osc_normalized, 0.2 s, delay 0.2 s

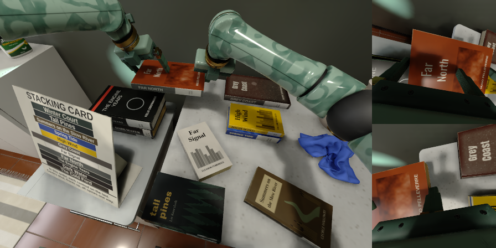R 688 5 873, 47 13 -87, 6 -99 -12, 0. L 685 205 888, 34 -26 -90, -9 -97 24, 110. Base. Head 9 52. Camera 222 11 1193, 61 9 -78, 15 -99 0

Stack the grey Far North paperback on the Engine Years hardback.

[-0.141, 0.240, -0.044, -0.007, 0.000, -0.031, 1.00, -0.116, 0.249, -0.047, -0.004, 0.001, -0.024, -1.00, 0.000, 0.000, 0.000, 0.000, 0.000]
